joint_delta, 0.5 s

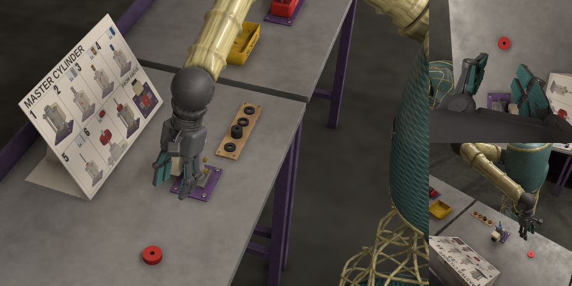R joints 121 1 69 95 114 56 13, 647 302 184, 13 23 -97, 95 -32 6, 56. Torso joints 609. Base. Camera 298 1273 1227, 19 -72 -67, -97 -26 0

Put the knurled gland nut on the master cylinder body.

R424441526388515589243509 B500500500
